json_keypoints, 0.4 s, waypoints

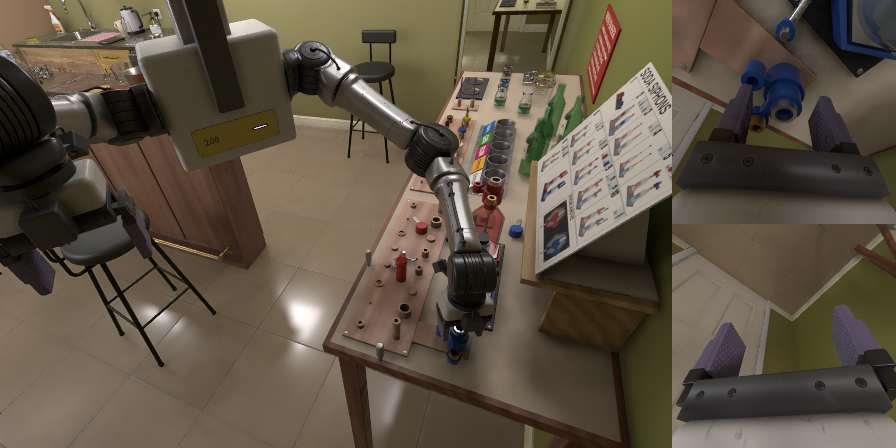R 567 -253 485, 0 0 -100, 0 100 0, 94. L 643 260 59, 1 0 -100, 34 94 0, 61. Base. Camera 957 -108 751, -71 27 -65, 43 89 -10
{"right": {"points": [567.1, -253.4, 605.2, 567.0, -310.4, 485.1, 567.1, -196.4, 485.2]}, "left": {"points": [641.8, 260.0, 179.5, 656.5, 298.1, 59.6, 628.6, 222.1, 59.4]}, "base": [0.0, 0.0, 0.000]}

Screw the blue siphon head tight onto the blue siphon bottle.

{"right": {"points": [566.9, -253.4, 605.2, 566.8, -310.3, 485.2, 566.9, -196.3, 485.2]}, "left": {"points": [643.3, 260.0, 179.5, 651.1, 283.5, 59.4, 633.9, 236.6, 59.5]}}
